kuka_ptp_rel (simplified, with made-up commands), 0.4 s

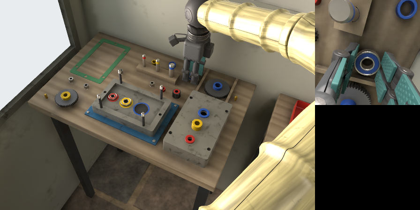R joints 115 41 51 92 -71 -70 -34, 817 -275 26, -1 -1 -100, 96 -27 -1, 38. Torso joints 536. Camera 116 -295 707, 62 12 -77, 20 -98 0

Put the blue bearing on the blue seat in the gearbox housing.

PTP_REL {A1 0.33, A2 0.01, A3 -0.02, A4 0.03, A5 0.23, A6 -0.21, A7 -0.06}
GRIP(0.0)
